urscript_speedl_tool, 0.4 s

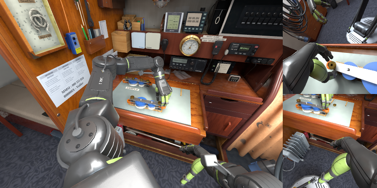R 155 464 165, -51 86 5, 29 12 95, 96, tips 15 -12 123, 21 106 124, 4 106 125, -13 107 122, -28 104 102. L 112 453 494, 1 100 0, -39 0 92, 37, tips 15 -21 124, 24 -73 125, 6 -73 125, -10 -40 66, -21 -39 59. Base. Head 59 38. Camera 527, 0 62 78, 100 0 0

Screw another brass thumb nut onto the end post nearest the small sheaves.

speedl(in_tool([0.000, 0.000, 0.000, 0.00, 0.00, 0.00]), a=5) # right
rq_move(0) # right
set_thumb([0.000, 0.000, 0.000]) # right
set_index([0.000, 0.000, 0.000]) # right
set_middle([0.000, 0.000, 0.000]) # right
set_ring([0.000, 0.000, 0.000]) # right
set_little([0.000, 0.000, 0.000]) # right
speedl(in_tool([0.000, 0.001, -0.004, 0.00, 0.00, 0.00]), a=5) # left
rq_move(148) # left
set_thumb([0.000, 0.000, 0.000]) # left
set_index([0.000, 0.000, 0.000]) # left
set_middle([0.000, 0.000, 0.000]) # left
set_ring([0.000, 0.000, 0.000]) # left
set_little([0.000, 0.000, 0.000]) # left
set_base([0.000, 0.000, 0.000])
set_head([0.00, 0.00])
